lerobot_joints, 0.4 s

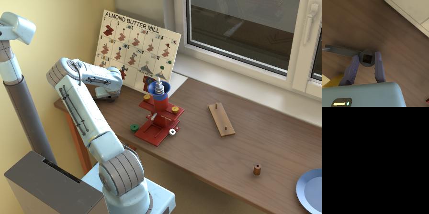R joints -71 67 -43 93 93 38 88, 520 465 35, 33 37 -87, 75 -66 0, 37. Torso joints 497. Camera -475 -620 1295, 56 46 -68, 58 -81 -7
{"j1.pos": -71.0, "j2.pos": 66.9, "j3.pos": -42.8, "j4.pos": 92.5, "j5.pos": 92.9, "j6.pos": 38.0, "j7.pos": 88.5, "grip.pos": 52, "t1.pos": 497.4}

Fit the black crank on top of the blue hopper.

{"j1.pos": -63.8, "j2.pos": 57.6, "j3.pos": -40.4, "j4.pos": 95.5, "j5.pos": 79.0, "j6.pos": 51.0, "j7.pos": 65.5, "grip.pos": 38, "t1.pos": 497.2}
